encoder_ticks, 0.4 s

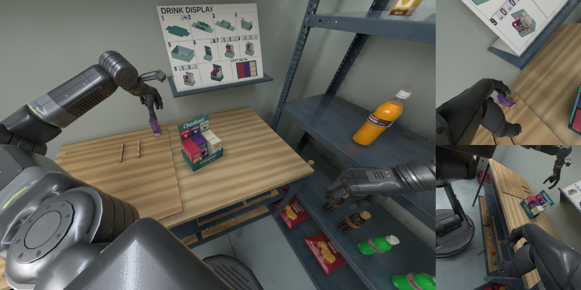R joints 69 44 -57 102 106 -86 -50, 407 -132 143, 0 -1 -100, -26 97 -1, 31, tips 15 24 124, 24 70 126, 7 70 126, -10 40 66, -22 39 60. L joints 103 99 -84 110 68 -82 46, 364 566 218, 0 -1 -100, -79 -61 1, 70, tips 15 -4 124, 23 -89 125, 6 -90 125, -10 -41 65, -22 -39 59. Torso joints 308. Base. Head 35 43. Camera 73 49 542, 58 41 -70, 57 -82 -2
2839,2550,1395,3204,3256,1070,1477,31,15,24,124,24,70,126,7,70,126,-10,40,66,-22,39,60,3224,3178,1094,3296,2817,1116,2576,70,15,-4,124,23,-89,125,6,-90,125,-10,-41,65,-22,-39,59,308,0,0,2048,2441,2539

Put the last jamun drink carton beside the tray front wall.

2839,2552,1392,3204,3257,1071,1476,31,15,24,124,23,70,126,7,70,126,-10,40,66,-21,39,59,3226,3132,1012,3070,2803,1238,2487,70,15,-5,124,23,-89,125,6,-90,125,-10,-41,65,-21,-39,59,309,0,0,2048,2440,2539
